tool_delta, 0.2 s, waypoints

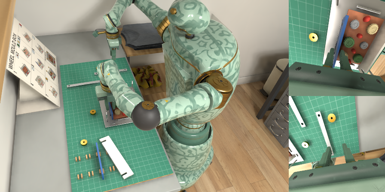R -122 772 1082, 0 100 0, -27 0 96, 34. L -104 809 739, 0 100 0, 96 0 29, 18. Base. Camera 867, 4 70 71, 100 -6 0

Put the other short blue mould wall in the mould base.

R500500500 L499499479500500500500 B500500500
